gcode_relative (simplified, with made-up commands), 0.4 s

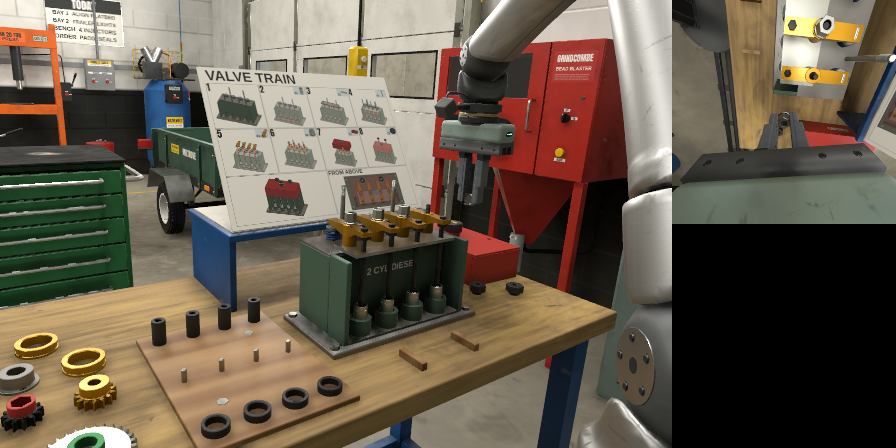R 505 -289 204, 0 0 -100, 98 18 0, 16. Base. Camera -55 367 366, 80 -54 -26, -55 -83 4

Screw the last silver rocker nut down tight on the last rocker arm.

G91 G1 X30.1 Y53.4 Z13.3 A0.3 B0.2 C21.8 S0.0
